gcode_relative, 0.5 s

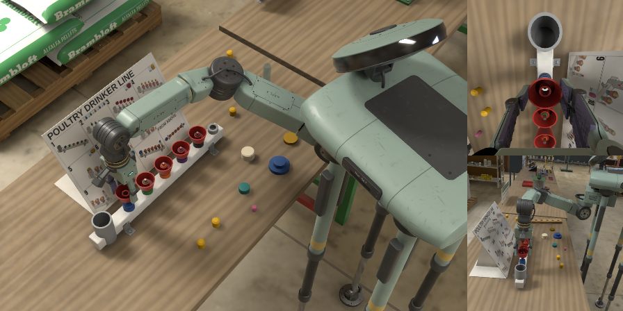R 471 551 129, 0 0 -100, 97 26 0, 52. Base. Camera -473 857 1528, 50 -35 -79, -58 -81 0

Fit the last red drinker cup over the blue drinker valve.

G91 G1 X0.3 Y0.2 Z-26.0 A0.0 B0.0 C0.0 S42.8
